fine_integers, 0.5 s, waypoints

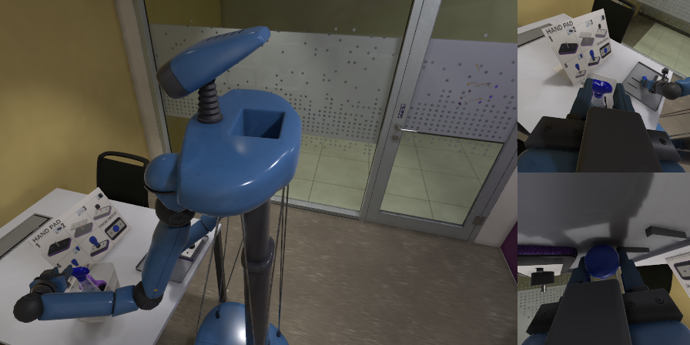R 372 -181 30, 28 -66 -70, 92 40 0, 48. L 544 245 376, 33 -85 -41, -93 -37 0, 36. Base. Camera -252 834 1281, 13 -82 -56, -99 -16 0
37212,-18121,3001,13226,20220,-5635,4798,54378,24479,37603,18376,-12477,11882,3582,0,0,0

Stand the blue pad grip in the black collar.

36909,-17629,6656,15392,20985,-4310,3806,54365,24478,37609,18378,-12480,11882,3581,-13,7,2
